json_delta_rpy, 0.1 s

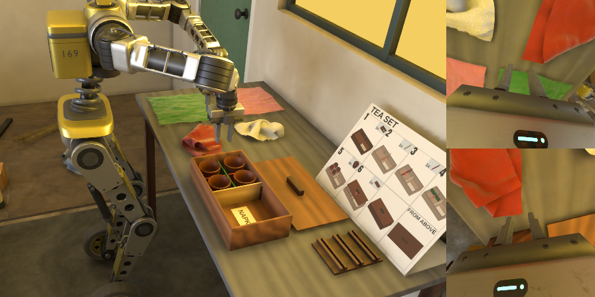R 382 -211 77, -1 0 -100, 100 -3 0, 32. L 417 11 77, 0 0 -100, -100 -6 0, 32. Base. Camera -58 -1337 803, 31 79 -53, 94 -32 7

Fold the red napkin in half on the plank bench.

{"right": {"position": {"x": -1.7, "y": -1.7, "z": -8.2}, "rotation": {"roll": 0.0, "pitch": 0.1, "yaw": -1.2}}, "left": {"position": {"x": -2.6, "y": -3.2, "z": -7.7}}}
